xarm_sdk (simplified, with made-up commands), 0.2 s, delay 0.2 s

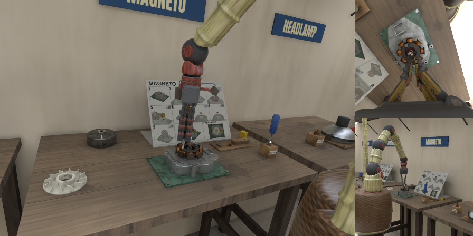R 394 420 127, 0 1 -100, -100 6 0, 6. Base. Camera -292 526 405, 95 -10 -30, -8 -99 10
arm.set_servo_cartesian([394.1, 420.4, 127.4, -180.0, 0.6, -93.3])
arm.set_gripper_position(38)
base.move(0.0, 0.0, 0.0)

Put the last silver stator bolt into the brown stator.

arm.set_servo_cartesian([394.4, 420.9, 109.0, -179.9, 0.6, -93.3])
arm.set_gripper_position(0)
base.move(0.1, -0.2, 0.0)
